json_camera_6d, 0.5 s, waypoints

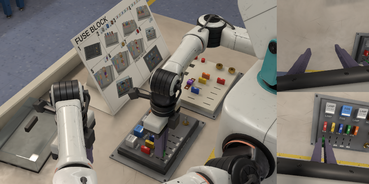R 65 170 1166, 0 75 66, 51 -57 65, 8. L -144 201 992, 1 75 66, 33 -63 70, 80. Base. Camera 953, 0 -75 -66
{"right": {"position": [0.065, 0.170, 1.166], "rotation": [-0.859, -0.337, 0.385, 0.512, -0.566, 0.646], "gripper": 0.008}, "left": {"position": [-0.144, 0.201, 0.992], "rotation": [-0.943, -0.217, 0.254, 0.334, -0.627, 0.704], "gripper": 0.080}, "base": [0.000, 0.000, 0.000]}

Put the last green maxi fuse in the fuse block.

{"right": {"position": [0.063, 0.181, 1.175], "rotation": [-0.858, -0.338, 0.387, 0.514, -0.569, 0.642], "gripper": 0.000}, "left": {"position": [-0.144, 0.201, 0.992], "rotation": [-0.943, -0.217, 0.254, 0.334, -0.627, 0.704], "gripper": 0.080}, "base": [0.000, 0.000, 0.000]}
